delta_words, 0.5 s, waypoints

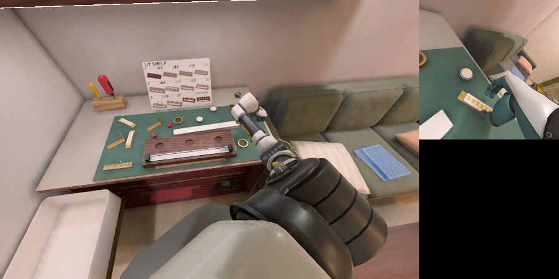R 263 645 631, 0 100 0, 85 0 52, 36, tips 15 22 125, 24 72 126, 6 72 125, -10 41 66, -21 39 60. Base. Head -38 52. Camera 711, 0 79 61, 100 0 0

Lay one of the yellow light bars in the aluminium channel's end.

R left 2 down 34 away 2 tipaway 0 close 11t500505500i500494500m500495500l500500499 B500500500 E500500
